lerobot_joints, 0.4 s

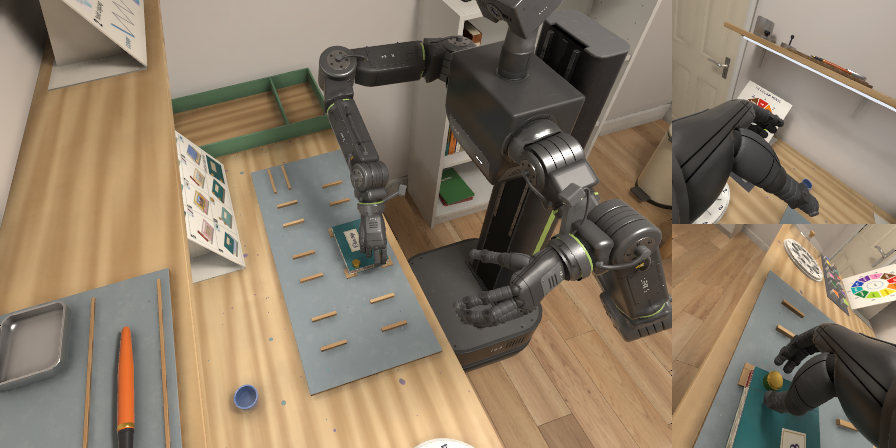R joints 96 12 -114 106 69 -33 33, 406 122 46, 0 0 -100, 26 96 0, 30, tips 12 18 104, 21 61 106, 5 60 105, -8 34 55, -18 33 49. L joints -10 65 69 123 79 -78 81, 397 454 410, 72 -56 -41, -64 -76 -8, 81, tips 13 10 103, 18 -89 104, 3 -90 105, -11 -90 102, -24 -88 86. Torso joints 635. Base. Camera 637 735 946, -14 -63 -76, -95 30 -7
{"right_j1.pos": 96.5, "right_j2.pos": 11.6, "right_j3.pos": -113.5, "right_j4.pos": 106.1, "right_j5.pos": 69.1, "right_j6.pos": -33.0, "right_j7.pos": 32.6, "right_grip.pos": 37, "right_thumb_x.pos": 12.4, "right_thumb_y.pos": 18.0, "right_thumb_z.pos": 104.4, "right_index_x.pos": 20.5, "right_index_y.pos": 61.1, "right_index_z.pos": 105.8, "right_middle_x.pos": 5.2, "right_middle_y.pos": 60.4, "right_middle_z.pos": 105.1, "right_ring_x.pos": -8.3, "right_ring_y.pos": 33.7, "right_ring_z.pos": 54.7, "right_little_x.pos": -17.7, "right_little_y.pos": 32.8, "right_little_z.pos": 49.0, "left_j1.pos": -10.3, "left_j2.pos": 65.1, "left_j3.pos": 69.0, "left_j4.pos": 123.0, "left_j5.pos": 78.5, "left_j6.pos": -78.4, "left_j7.pos": 80.8, "left_grip.pos": 100, "left_thumb_x.pos": 12.7, "left_thumb_y.pos": 10.3, "left_thumb_z.pos": 103.3, "left_index_x.pos": 17.7, "left_index_y.pos": -89.0, "left_index_z.pos": 104.3, "left_middle_x.pos": 3.3, "left_middle_y.pos": -89.5, "left_middle_z.pos": 105.3, "left_ring_x.pos": -10.5, "left_ring_y.pos": -90.1, "left_ring_z.pos": 102.1, "left_little_x.pos": -23.7, "left_little_y.pos": -87.9, "left_little_z.pos": 85.7, "t1.pos": 634.9, "forward.pos": 0.0, "left.pos": 0.0, "turn_left.pos": 0.0}

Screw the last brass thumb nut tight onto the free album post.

{"right_j1.pos": 98.5, "right_j2.pos": 15.9, "right_j3.pos": -111.6, "right_j4.pos": 110.5, "right_j5.pos": 65.8, "right_j6.pos": -35.0, "right_j7.pos": 37.6, "right_grip.pos": 38, "right_thumb_x.pos": 12.2, "right_thumb_y.pos": 18.2, "right_thumb_z.pos": 104.4, "right_index_x.pos": 21.0, "right_index_y.pos": 61.1, "right_index_z.pos": 105.7, "right_middle_x.pos": 4.7, "right_middle_y.pos": 60.8, "right_middle_z.pos": 104.9, "right_ring_x.pos": -8.3, "right_ring_y.pos": 33.7, "right_ring_z.pos": 55.6, "right_little_x.pos": -17.4, "right_little_y.pos": 32.3, "right_little_z.pos": 50.0, "left_j1.pos": -10.3, "left_j2.pos": 65.1, "left_j3.pos": 69.0, "left_j4.pos": 123.1, "left_j5.pos": 78.5, "left_j6.pos": -78.4, "left_j7.pos": 80.9, "left_grip.pos": 100, "left_thumb_x.pos": 12.6, "left_thumb_y.pos": 10.3, "left_thumb_z.pos": 103.3, "left_index_x.pos": 17.8, "left_index_y.pos": -89.0, "left_index_z.pos": 104.3, "left_middle_x.pos": 3.3, "left_middle_y.pos": -89.5, "left_middle_z.pos": 105.3, "left_ring_x.pos": -10.6, "left_ring_y.pos": -90.1, "left_ring_z.pos": 102.1, "left_little_x.pos": -23.7, "left_little_y.pos": -87.9, "left_little_z.pos": 85.8, "t1.pos": 634.8, "forward.pos": 0.0, "left.pos": -0.1, "turn_left.pos": 0.0}
